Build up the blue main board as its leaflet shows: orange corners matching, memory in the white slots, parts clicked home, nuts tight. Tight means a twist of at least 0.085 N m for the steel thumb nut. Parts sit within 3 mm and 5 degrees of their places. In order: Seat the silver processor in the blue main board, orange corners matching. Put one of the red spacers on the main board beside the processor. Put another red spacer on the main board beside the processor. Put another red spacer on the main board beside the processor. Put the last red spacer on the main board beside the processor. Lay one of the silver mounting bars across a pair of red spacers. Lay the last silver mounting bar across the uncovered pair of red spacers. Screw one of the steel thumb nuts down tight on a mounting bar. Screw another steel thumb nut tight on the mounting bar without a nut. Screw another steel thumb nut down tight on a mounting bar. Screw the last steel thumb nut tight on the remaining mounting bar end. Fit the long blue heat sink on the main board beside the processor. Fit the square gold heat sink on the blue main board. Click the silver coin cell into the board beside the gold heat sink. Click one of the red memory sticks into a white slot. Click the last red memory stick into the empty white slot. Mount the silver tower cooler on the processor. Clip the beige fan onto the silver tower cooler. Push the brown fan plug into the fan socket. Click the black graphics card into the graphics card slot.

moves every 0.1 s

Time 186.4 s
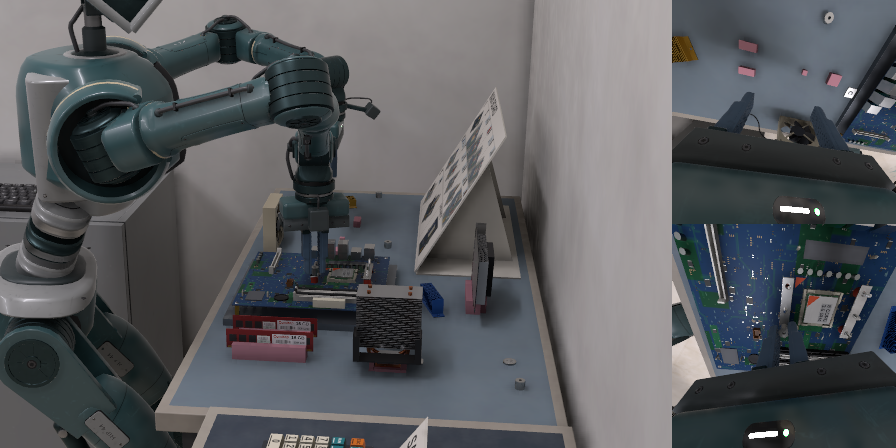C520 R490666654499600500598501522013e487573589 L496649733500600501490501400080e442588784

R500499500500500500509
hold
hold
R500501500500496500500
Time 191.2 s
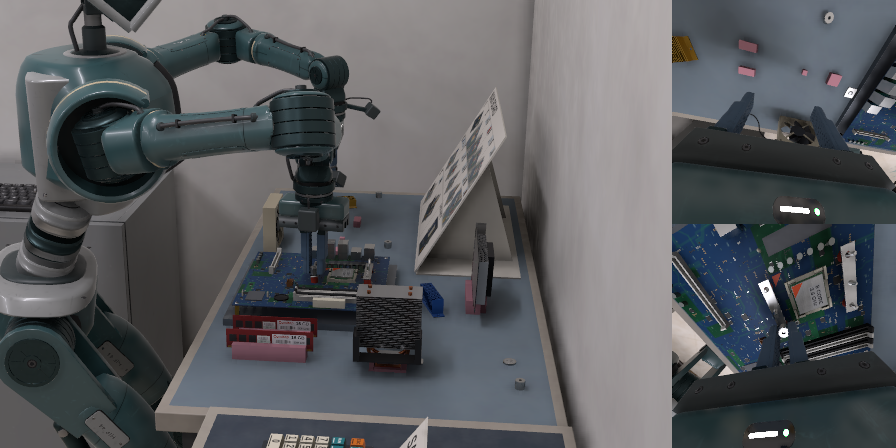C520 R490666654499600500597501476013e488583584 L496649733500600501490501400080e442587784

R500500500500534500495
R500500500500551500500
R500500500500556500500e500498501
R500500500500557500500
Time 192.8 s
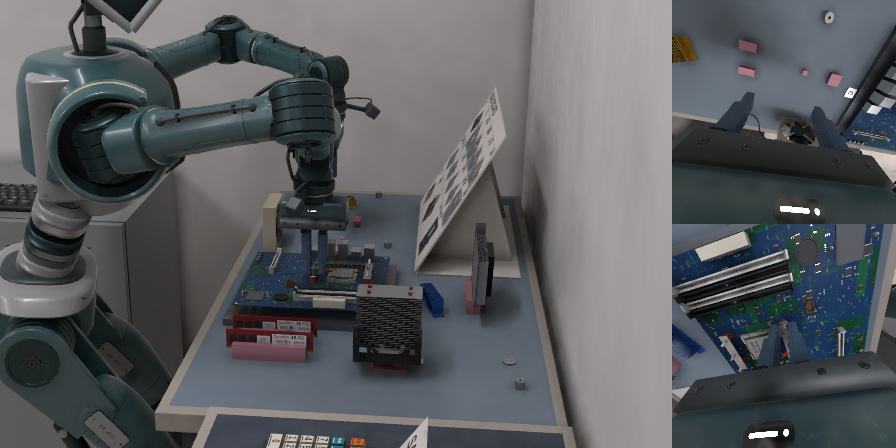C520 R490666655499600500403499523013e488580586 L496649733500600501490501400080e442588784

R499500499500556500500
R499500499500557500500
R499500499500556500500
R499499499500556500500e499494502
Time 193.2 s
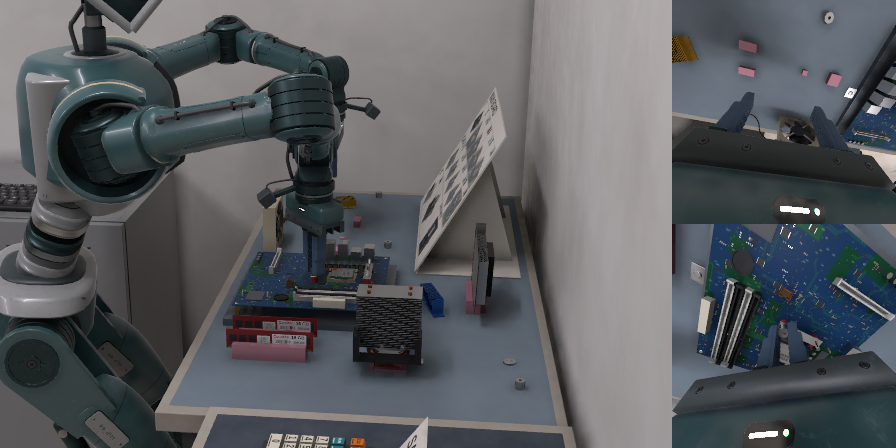C520 R490666655500600500452500588012e488578586 L496649733500600501490501400080e442588784

R499499499500556501500
R499499499500557501500
R499499499500556501500
R499499499499556500500e500494504
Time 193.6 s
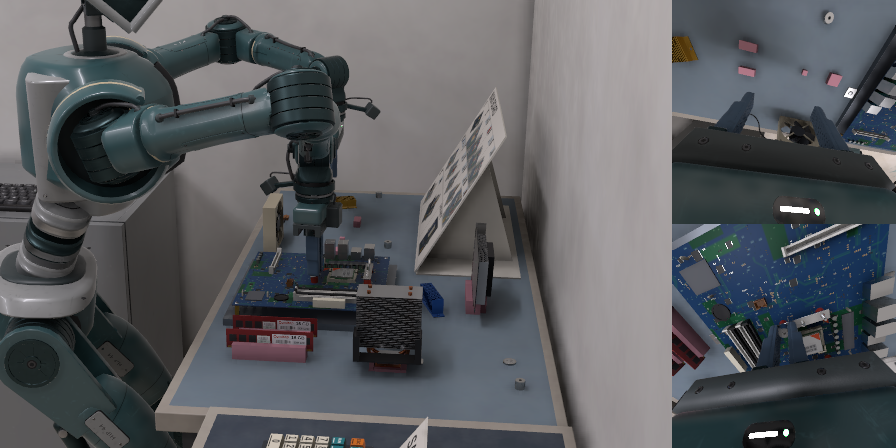C520 R490666654499600500531500595012e488577587 L496649733500600501490501400080e442588784

R499499500499557500500
R499499500500556500500
R499499500500556500500e499494502
R499499500500544500500
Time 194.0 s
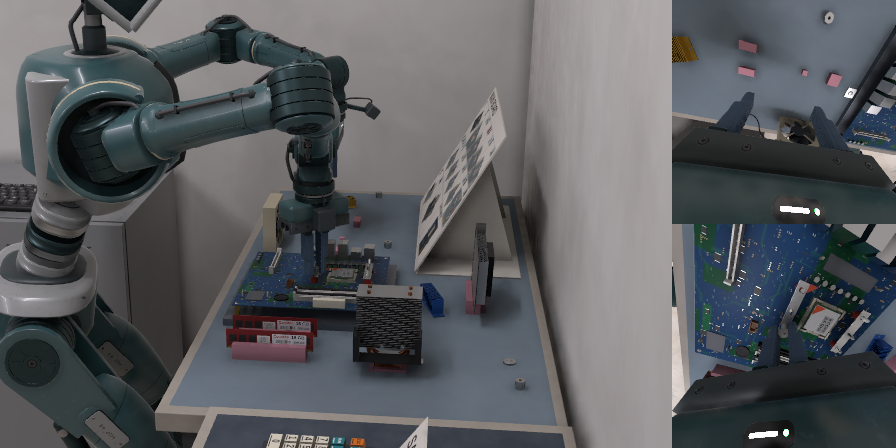C520 R490666654500600500591501540012e488575589 L496650733500600501490501400080e442587784

R499499500500521500500
R499499500500506500500
hold
hold
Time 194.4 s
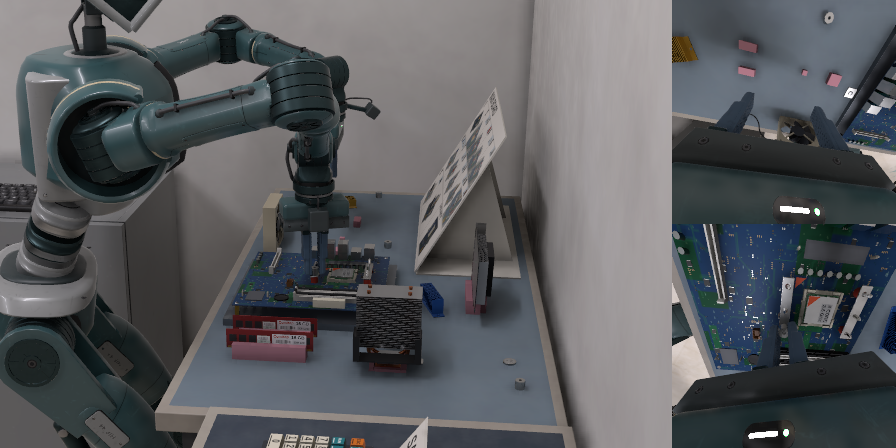C520 R490666654500600499598501522012e488574589 L496649733500600501490501400080e442587784

R499499500500499500510
hold
R500500500
hold
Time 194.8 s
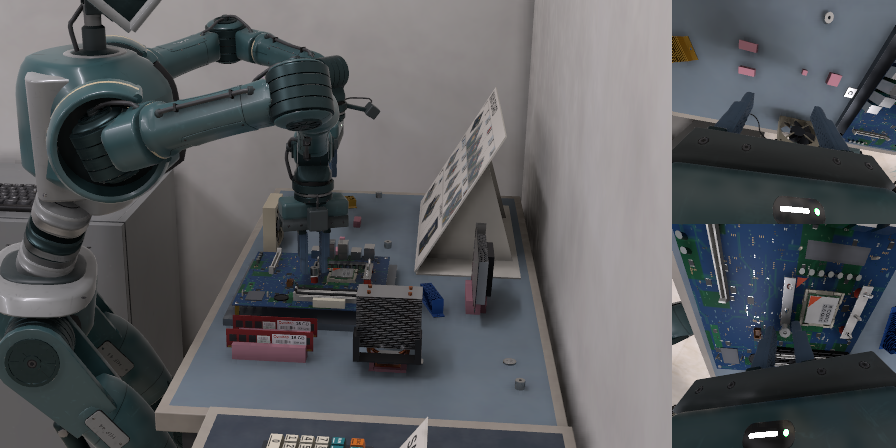C520 R490666654500600500597501523022e487574589 L496649733500600501490501400080e442587784

R500500500500488500500
R500500500500466500500
R500500500500449500500e500503498
R500500500500444500500
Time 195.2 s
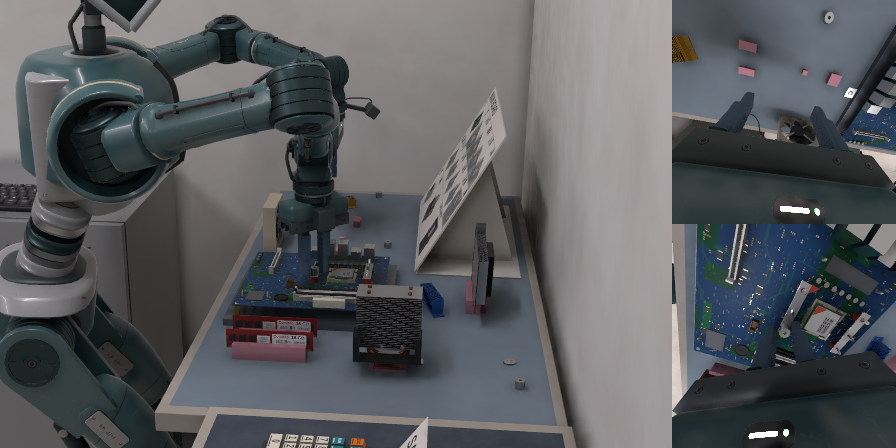C520 R490666654499600500579501561022e488575588 L496649733500600501490501400080e442588784

R500500500500443500500
R500500500500444500500e500502498
R500500500500444500500
R500500500500444500500
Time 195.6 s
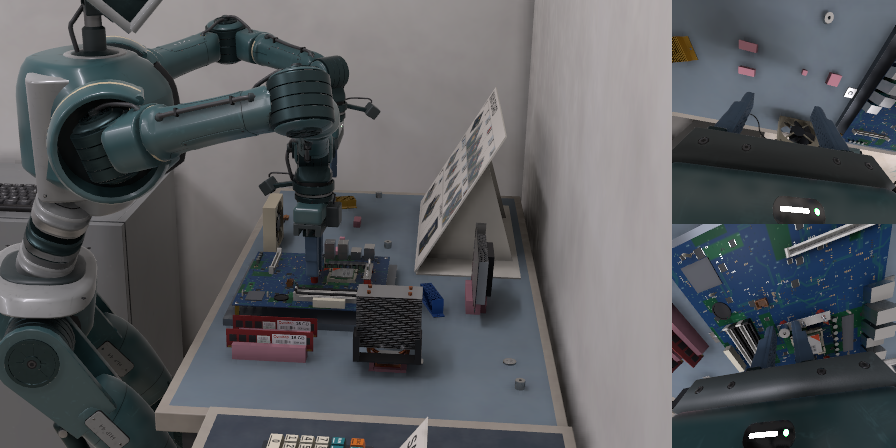C520 R490666654499600500508500600022e488577587 L496649733500600501490501400080e442588784

R500500499500444500500
R500500500500444500500e500501499
R500500500500444500500
R500500500500443500500
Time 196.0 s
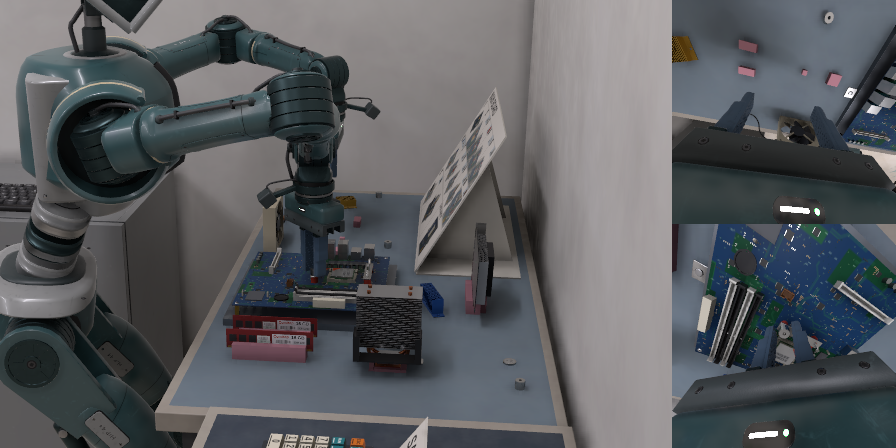C520 R490666654499600500432499573022e488578587 L496649733500600501490501400080e442588784

R500500500500443500500
R500500500500444500500e501503501
R500500500500444500500
R500500500500443500500
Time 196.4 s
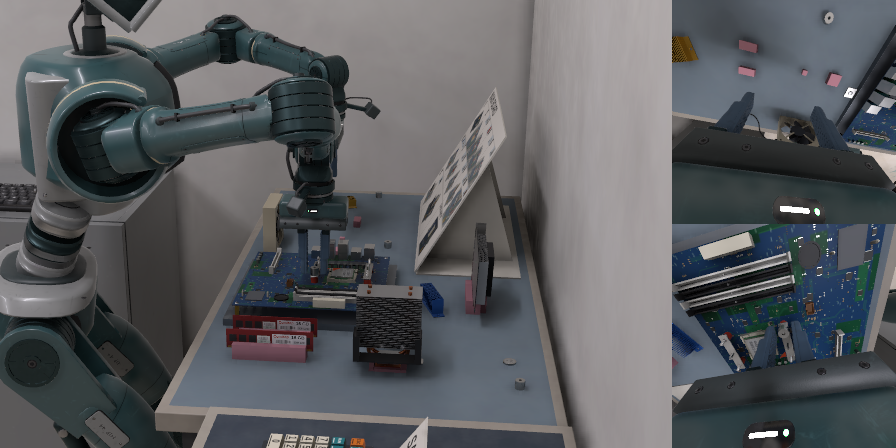C520 R490666654499600500400499499022e488580586 L496649733500600501490501400080e442587784

R500500500500444500500e500501500
R501500500500445500500
R500500500500444500500
R500500500500444500500
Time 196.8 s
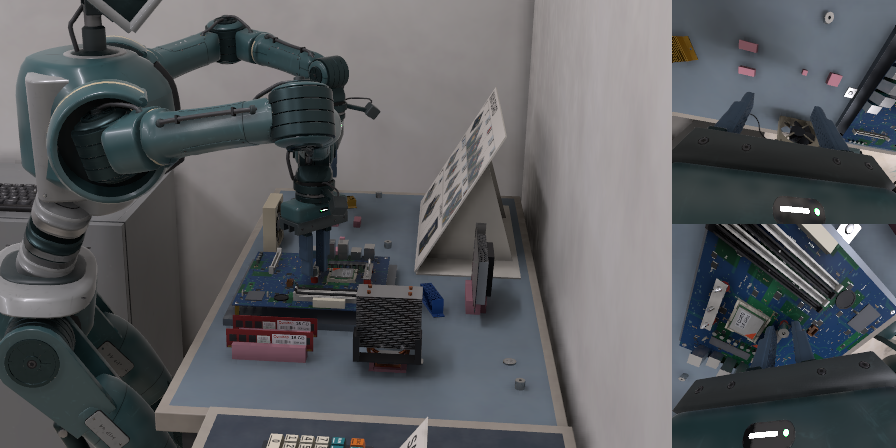C520 R490666654499600500433499426022e488581585 L496649733500600501490501400080e442588784

R500500500500443500500e500500500
R500500500500443500500
R500500500500444500500
R500500500500444500500
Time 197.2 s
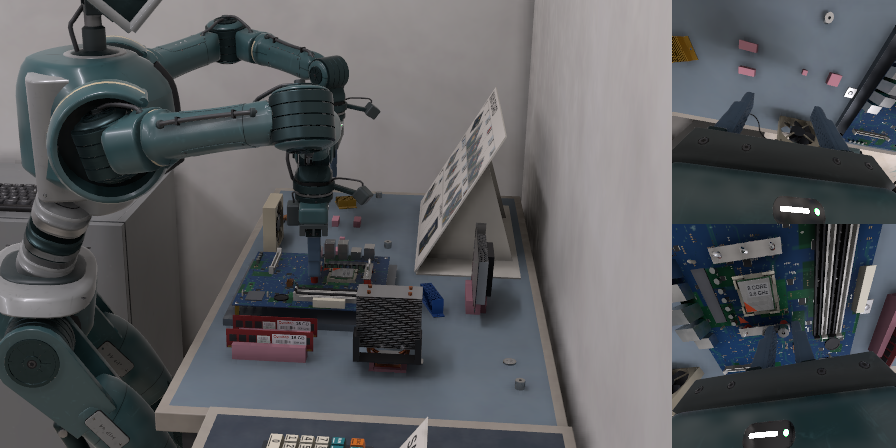C520 R490666654499600500511500401022e488582585 L496649733500600501490501400080e442588784

R500500500500444500500e500500500
R500500500500443500500
R500500500500443500500
R500500500500443500500e500501500
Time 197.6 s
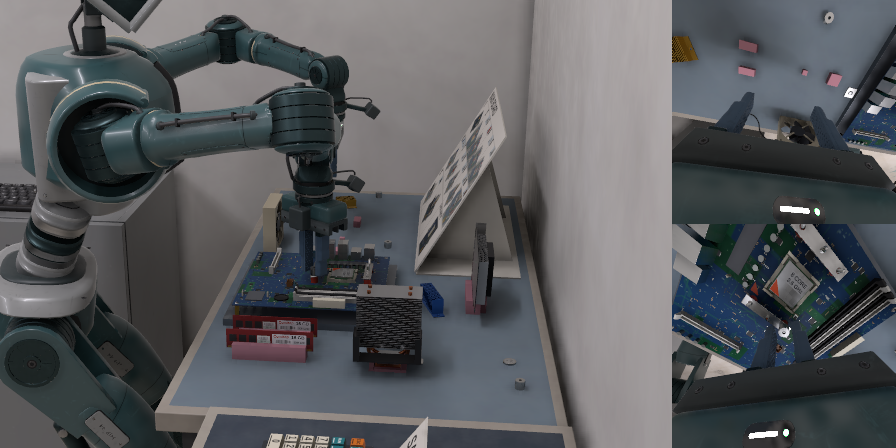C520 R490666654499600500580501440022e488583584 L496649733500600501490501400080e442588784

R500500500500456500500
R500500500500478500500
hold
hold
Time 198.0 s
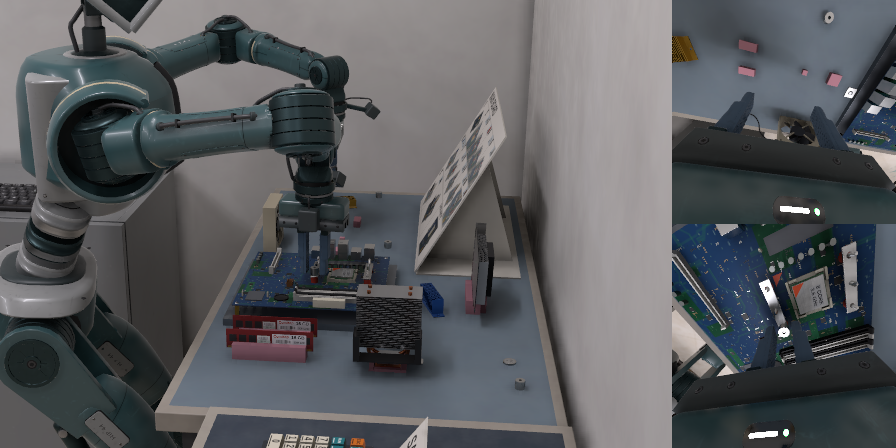C520 R490666654499600500597501477022e488583584 L496649733500600501490501400080e442588784

R500500500500500499486
hold
hold
hold
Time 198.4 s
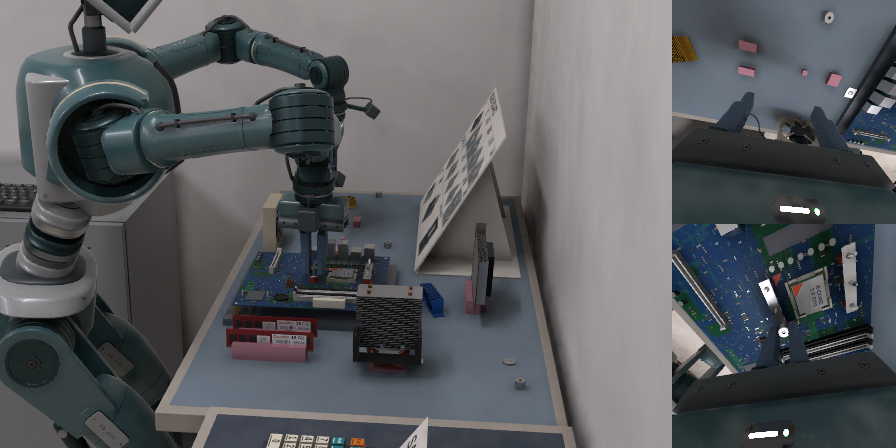C520 R490666654500600500597500477013e488583584 L496649733500600501490501400080e442588784

R500500500500504501500
R500500500500524501495
R500500500500544500500
R500500500500554500500e500496502
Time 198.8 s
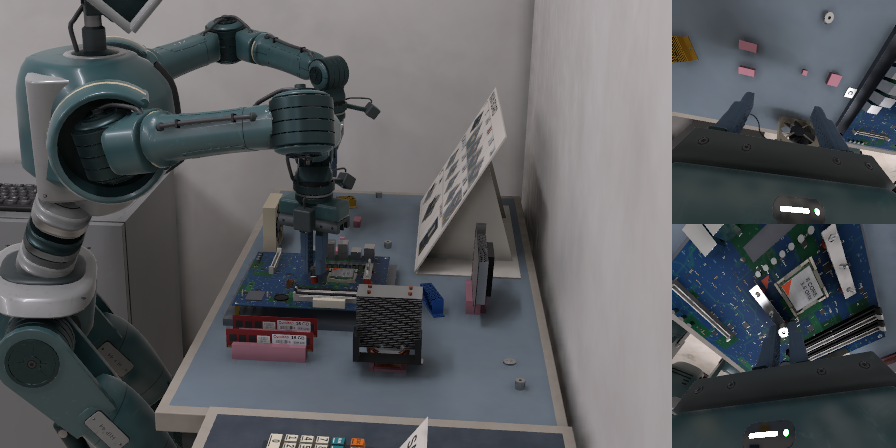C520 R490666654499600500585501447013e488583584 L496649733500600501490501400080e442588784

R500500500500557500500
R500500500500556500500
R500500500500557500500
R501500500500556500500e500497503
